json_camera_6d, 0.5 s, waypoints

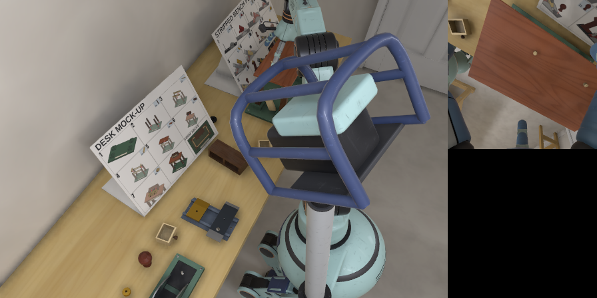R 210 -322 1411, -6 69 72, 46 -62 63, 142, tips 0 -98 137, 84 49 137, -84 48 137. Base. Camera 1167, 1 -59 -80
{"arm": {"position": [0.210, -0.322, 1.411], "rotation": [-0.883, -0.375, 0.282, 0.465, -0.617, 0.635], "gripper": 0.142, "thumb": [0.000, -0.098, 0.137], "index": [0.084, 0.049, 0.137], "middle": [-0.084, 0.048, 0.137]}, "base": [0.000, 0.000, 0.000]}

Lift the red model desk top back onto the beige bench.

{"arm": {"position": [0.209, -0.317, 1.416], "rotation": [-0.882, -0.378, 0.281, 0.467, -0.615, 0.635], "gripper": 0.142, "thumb": [0.000, -0.097, 0.138], "index": [0.084, 0.049, 0.137], "middle": [-0.085, 0.048, 0.137]}, "base": [0.000, 0.000, 0.000]}
